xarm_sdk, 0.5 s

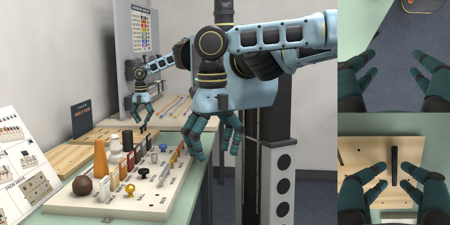R 141 -581 884, 0 0 -100, -82 57 0, 22, tips 19 -19 131, 19 19 131, -19 19 131, -19 -19 131. L 302 360 1013, 0 0 -100, -100 0 0, 60, tips 18 38 131, 19 -38 131, -19 -38 131, -19 38 131. Base. Camera 661 983 1238, -38 -91 -19, -92 39 -4
right.set_servo_cartesian([141.5, -581.1, 883.5, 179.8, 0.0, -125.0])
right.set_gripper_position(168)
right.move_thumb(18.8, -19.1, 130.6)
right.move_index(18.6, 19.1, 131.1)
right.move_middle(-18.6, 18.9, 131.0)
right.move_ring(-18.6, -19.0, 131.3)
left.set_servo_cartesian([302.1, 360.4, 1013.5, 179.8, -0.1, -89.8])
left.set_gripper_position(457)
left.move_thumb(18.4, 38.1, 131.1)
left.move_index(18.6, -38.2, 130.8)
left.move_middle(-18.6, -38.2, 130.9)
left.move_ring(-18.6, 38.0, 130.7)
base.move(0.0, 0.0, 0.0)

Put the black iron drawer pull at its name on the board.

right.set_servo_cartesian([139.5, -580.8, 858.1, 180.2, -0.2, -125.5])
right.set_gripper_position(170)
right.move_thumb(18.9, -19.8, 130.6)
right.move_index(18.6, 19.2, 131.0)
right.move_middle(-18.6, 19.0, 131.0)
right.move_ring(-18.6, -18.8, 131.2)
left.set_servo_cartesian([302.0, 360.3, 1013.5, 179.8, -0.2, -89.8])
left.move_thumb(18.3, 38.1, 131.0)
left.move_index(18.6, -38.8, 130.8)
left.move_middle(-18.6, -38.4, 130.9)
left.move_ring(-18.6, 38.2, 130.7)
